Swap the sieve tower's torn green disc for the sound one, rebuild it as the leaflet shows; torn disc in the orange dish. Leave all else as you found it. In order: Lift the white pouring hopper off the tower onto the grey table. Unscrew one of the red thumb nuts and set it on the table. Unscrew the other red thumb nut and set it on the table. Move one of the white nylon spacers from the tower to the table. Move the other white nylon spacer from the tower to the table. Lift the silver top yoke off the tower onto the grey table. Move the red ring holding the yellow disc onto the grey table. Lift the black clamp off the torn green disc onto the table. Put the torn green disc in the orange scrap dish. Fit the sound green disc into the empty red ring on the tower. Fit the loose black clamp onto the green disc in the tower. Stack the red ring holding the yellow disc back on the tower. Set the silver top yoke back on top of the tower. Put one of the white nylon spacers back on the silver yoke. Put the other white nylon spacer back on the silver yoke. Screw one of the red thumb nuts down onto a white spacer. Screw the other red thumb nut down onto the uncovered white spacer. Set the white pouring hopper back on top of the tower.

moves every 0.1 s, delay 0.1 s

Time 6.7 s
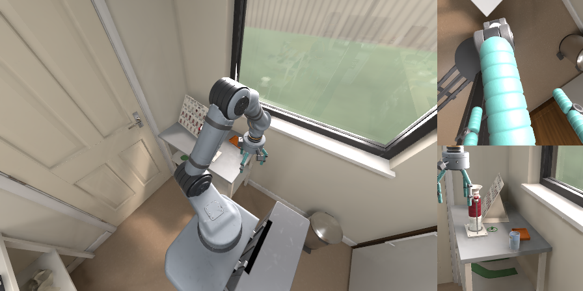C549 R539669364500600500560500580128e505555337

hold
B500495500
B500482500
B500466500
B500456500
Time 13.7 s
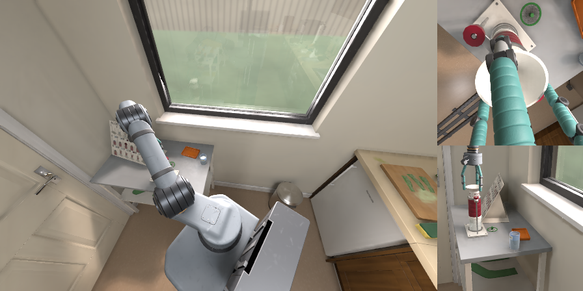C549 R397681392500600500514500599096e426580348

hold
hold
R500494500
R500488500
R500483500
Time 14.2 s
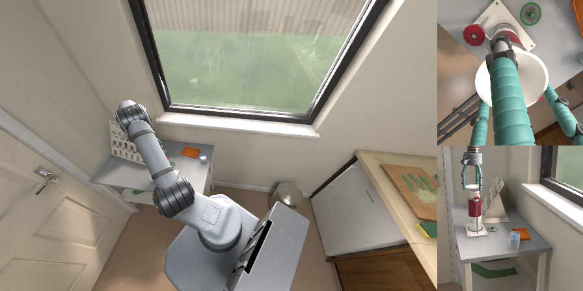C549 R397679392500600500514500599095e427579347

R502480500
R509475501
R519473501
R533475501
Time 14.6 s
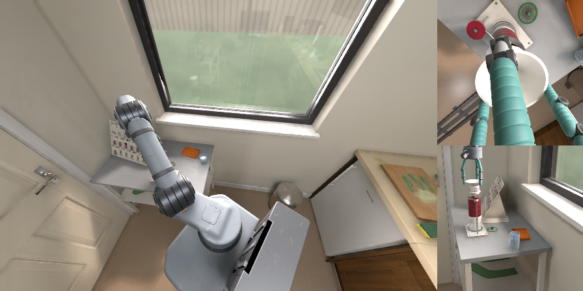C549 R399671392500600500514500599095e429575346

R544480501
R548494502
R549508502
R546521502500501499500
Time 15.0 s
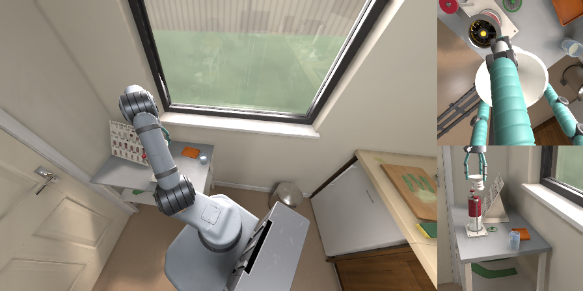C549 R418664392499600500514500599095e442564344

R542529502
R538534501
R536537501
R534539502
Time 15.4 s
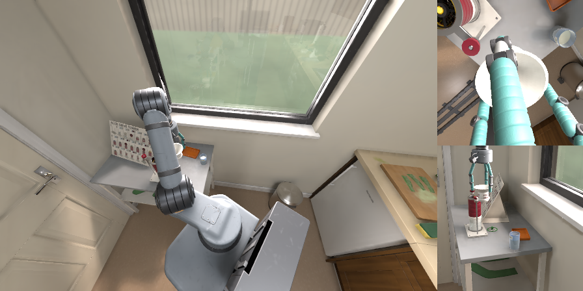C549 R435675393500600500515500599095e448565347

R531541502500501500500e512522517
R529543501e512526517
R527544500e513526520
R525545501e513528522
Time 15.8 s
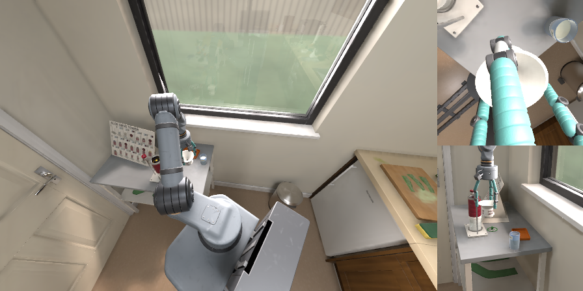C549 R449694393499600500515500599095e454574355

R523546502e513531522
R520547501
R516547500
R511540501501501499500
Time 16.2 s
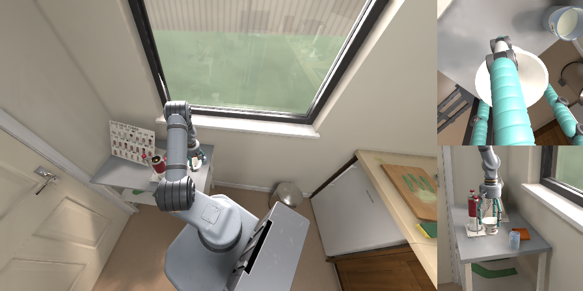C549 R459716393499600499515501599095e461592367

R506532500
R502524500
R501518500
R500512500
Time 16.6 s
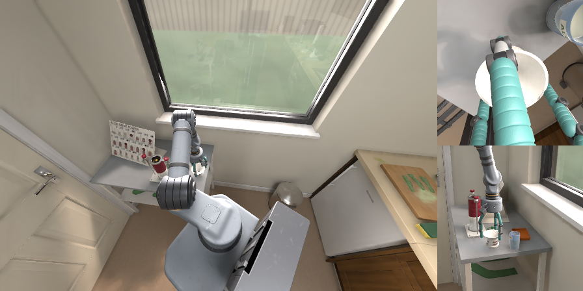C549 R462730393500600500516500599095e462602370

R500508500
R500505500
R500503500
hold
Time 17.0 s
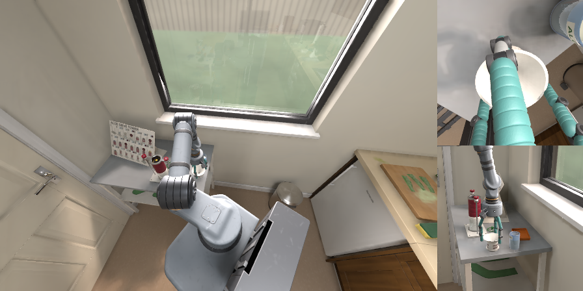C549 R462733393500600500516500599095e462604371

hold
R500502501500500500506
hold
hold
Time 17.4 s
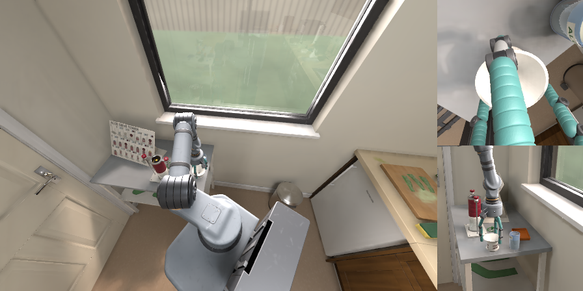C549 R462734393500600500516500599100e462604371

hold
R500494499500500500510
R500484499
R498477500500507500460
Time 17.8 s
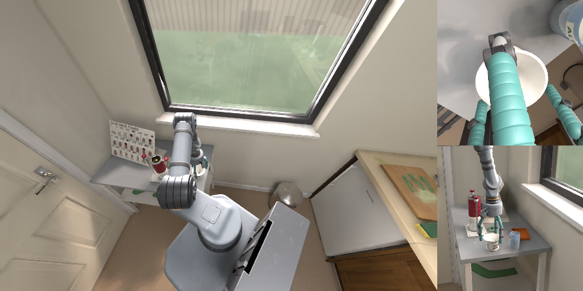C549 R462731393500600500516500599112e462602370

R494475499500518500460
R489472498499529500460
R486468498499536500460
R484465498500540500460
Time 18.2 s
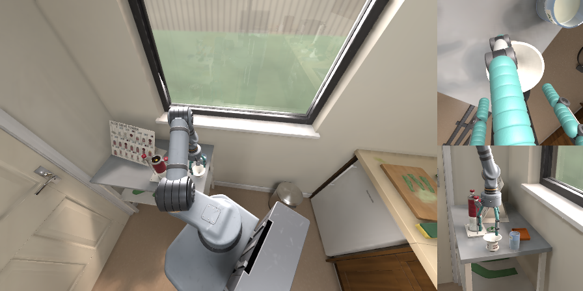C549 R459720393500600500547500588094e460594367

R482465498500541500460
R481466498499542500461
R480467498499541500500
R477468499500541500500
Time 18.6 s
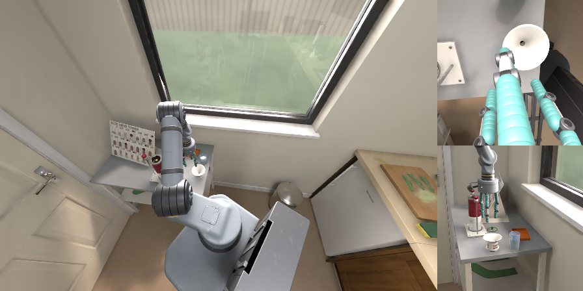C549 R451704392500600500590500544059e455583359

R475469498500542500500
R473471497499542500500e485490480
R472473497499542500500
R471475496500541500500
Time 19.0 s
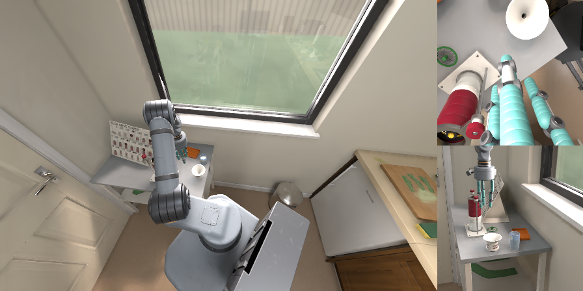C549 R438690391500600500597500474042e447576348

R469477497500541500500
R467480497500541500500
R465482497500541500500
R467487496500538500500
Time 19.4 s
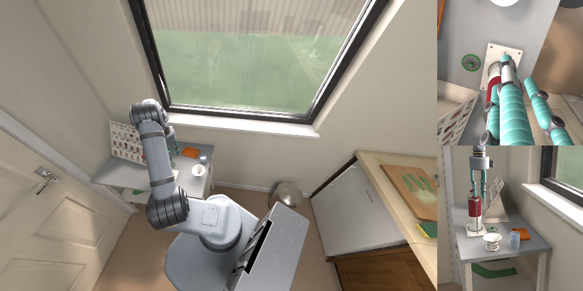C549 R424681390500600500564500423042e439574343

R472492497500531500500
R481496498500521500500
R492498500
R499500500500502501500
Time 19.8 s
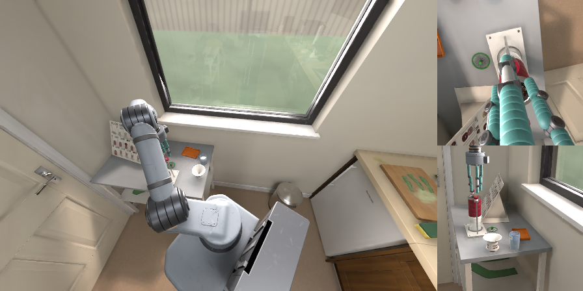C549 R415678389501600500536500407042e435575341

R501500500
hold
R500503500500511500500
R500510499499532500500
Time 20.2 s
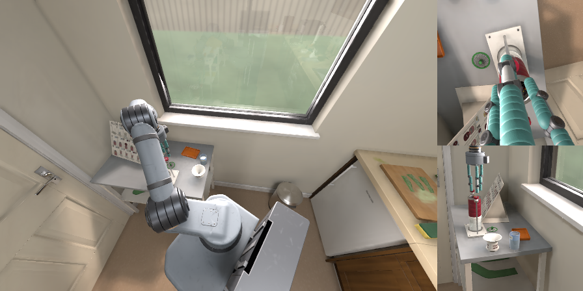C549 R415678389500600500533500406042e435575341

R500515499499546500500
R500516500500550500500
R500515500500551499500
R500512500500551499500
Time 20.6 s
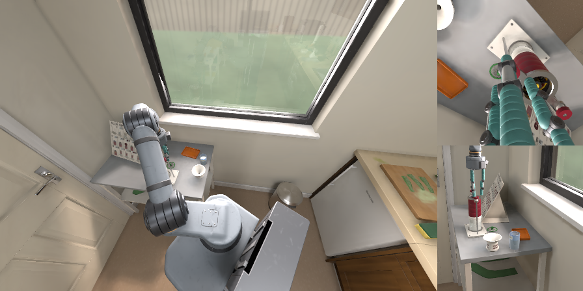C549 R415685389500600499457499410042e434581342

R500509500500550500480
R500507500500551500500e500512497
R501505500500540500500
R500502500500519499500
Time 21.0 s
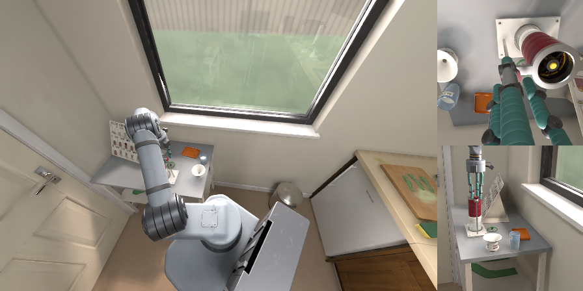C549 R415688389500600499411499454033e434584341

R500500501501505499500
hold
hold
R500500501500500501490
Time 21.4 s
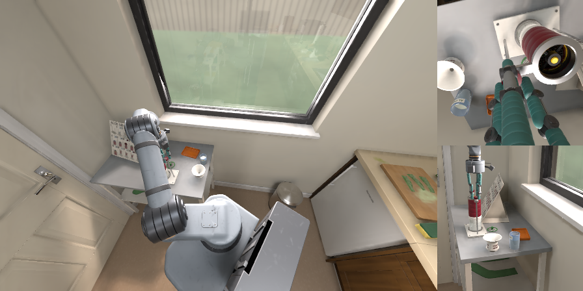C549 R415688389500600500407500463029e434585341

hold
hold
R500500501500475500500
R501499501500451500500
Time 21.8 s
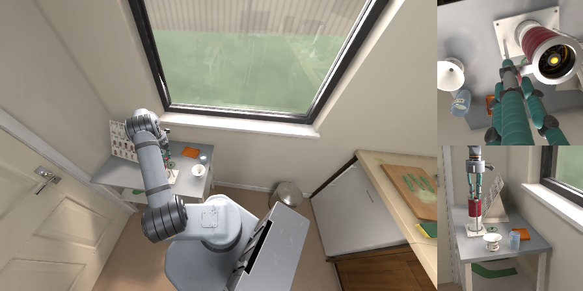C549 R415688389500600500414500449028e434584341

R501500501500443500500
R501500501500442501500
R501499501500441501500
R501499501500441501500
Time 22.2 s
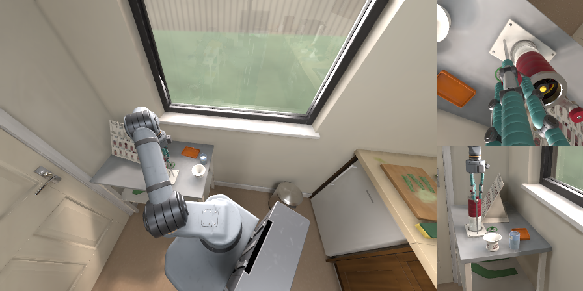C549 R416688389501600500483500401028e434582343

R501499501500441501500
R501500501500442501500
R501499501500441501500
R501499501500441501500
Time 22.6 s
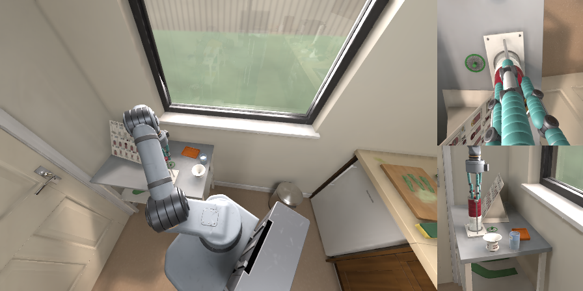C549 R416688389501600500557499418028e434580344

R501499501500442501500
R501500501500442501500
R501500501500441501500
R501500501499442501500e502498503
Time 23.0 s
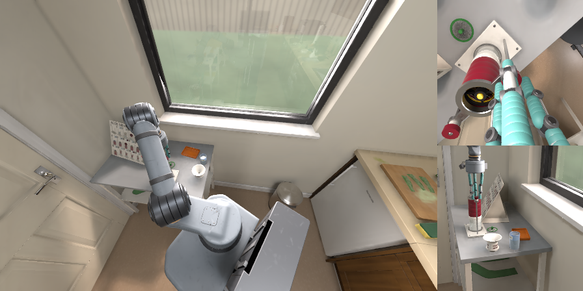C549 R415688389500600500600500503028e434577346

R501500501499442501500
R501500501500441500500
R501500501500441500500
R501500501500441500500
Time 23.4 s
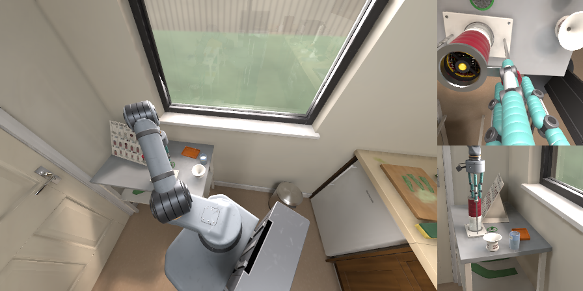C549 R415688389500600500570500572028e434577347

R501500501500441500500
R501500501500442501500
R501500501500442501500
R501500501500442500500
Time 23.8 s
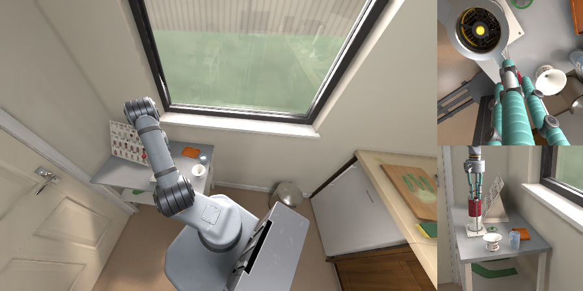C549 R415688389500600500489500599028e435575349

R501500501500442500500
R501499501500441500500
R501500501500441501500
R501500501500446501500
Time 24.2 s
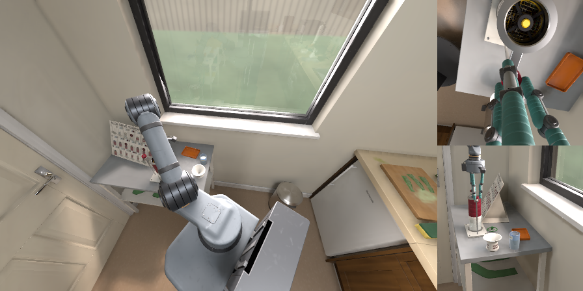C549 R415688389500600500411500545028e436573352

R501500501500466500500
R501500501500488500500
hold
hold
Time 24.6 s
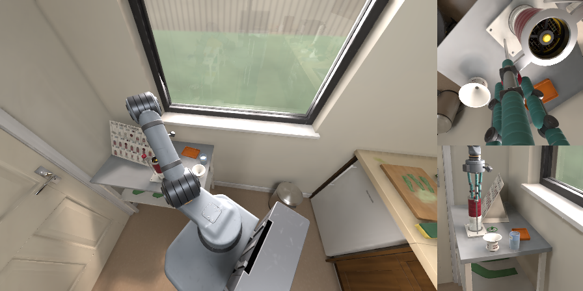C549 R415688389500600500401500516028e436572353

R501500501500525500510
R501500501500550500509e498504494
R501500501500560500500
R500500500500561500500
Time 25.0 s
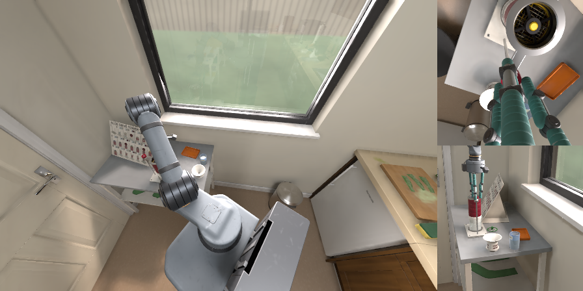C549 R416688389500600500419500559035e436573351

R500500499500559500500
R500500500500558500500
R500500499499559500500
R500500499499560500500
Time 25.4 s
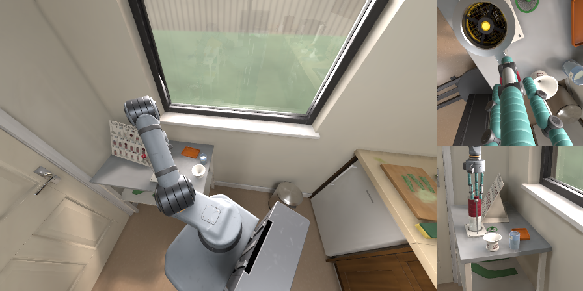C549 R416688389500600500496500600037e435574349

R500500500500559499500
R500500500500559499500
R499500500500558500500
R500500500500558500500e499506493
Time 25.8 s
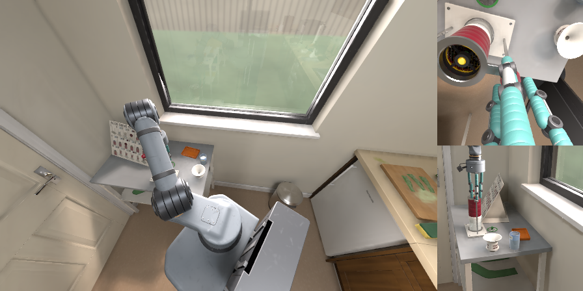C549 R416688389500600500582500557037e435576347

R500500500500559500500
R499500500500559499500
R500500500500559499500
R500500500500559500500
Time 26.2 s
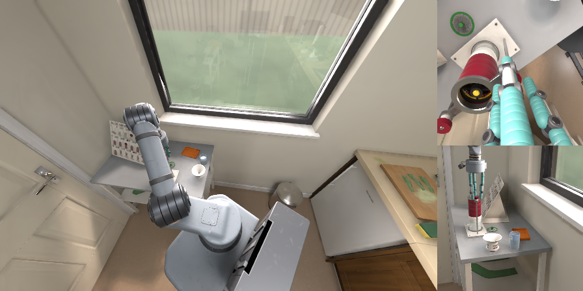C549 R415688389500600500598500483037e434578346

R500500500500559500500
R500500500500559500500
R500500501500559499500
R500500500500559499500
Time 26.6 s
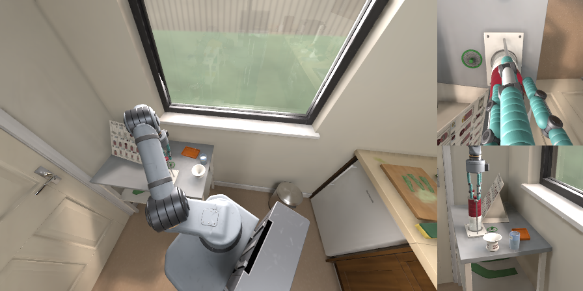C549 R416688389500600500538500407037e434580344

R500500500500559500500
R500500500500559500500
R500500500500558500500e500508495
R500500500500550499485
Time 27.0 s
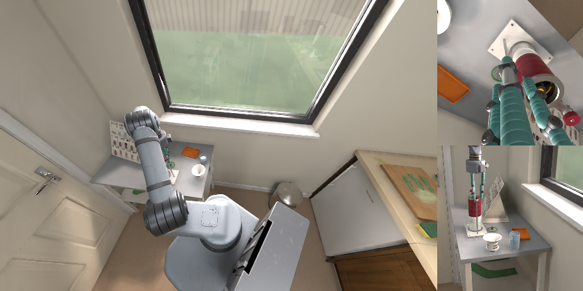C549 R415688389500600500461500408037e434582343

R500500499500509499500
R500500500500465500500
R500500501500445501500
R501500501500441500500
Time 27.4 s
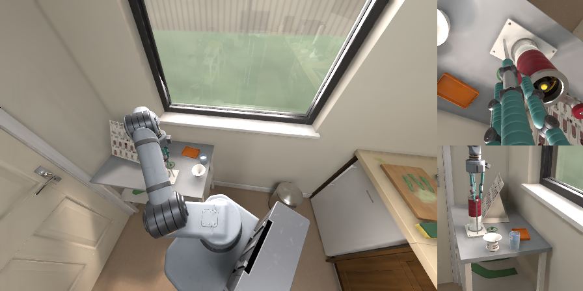C549 R416688389500600500467500406030e434582342

R501500500501441500500
R501500500501441501500
R501500501500441500490
R501500501500441500500
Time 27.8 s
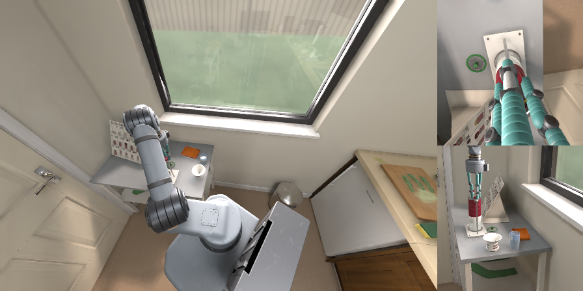C549 R416688389500600500553500415029e434580343

R501500501500442500500
R501500501500441500500
R501500501500441500500
R501500500500441500500e500498502
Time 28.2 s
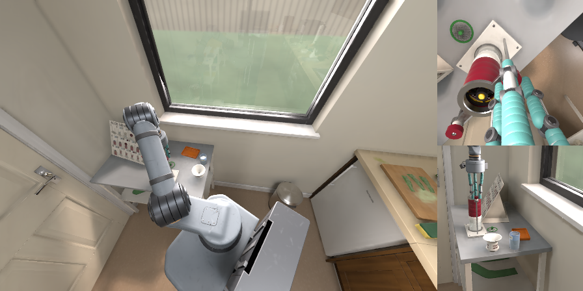C549 R415688389500600500600500499028e434577346

R501500501500440501500
R501500500500440501500
R501500501500441501500
R501500501500442501500
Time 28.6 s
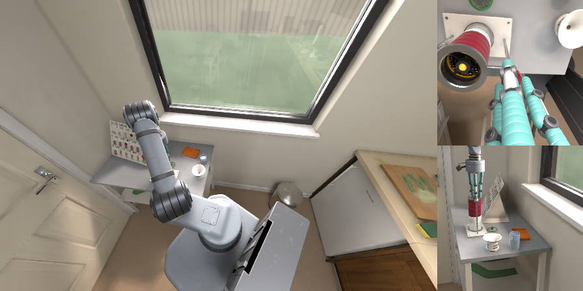C549 R416688389500600500571500570028e434576347

R501500501500441501500
R501500501500440501500
R501500500500441501500
R501500500500441501500
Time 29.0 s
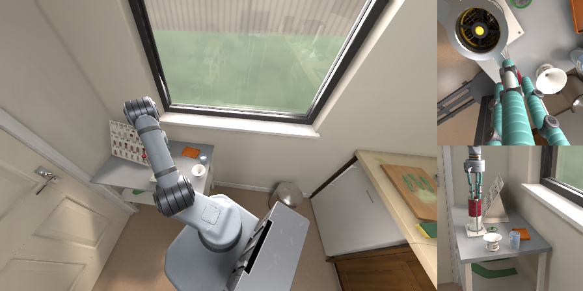C549 R415688389500600500490500599028e435574349

R501500500500442500500
R501500500500441500500
R501500500500441501500
R501500500500445501500
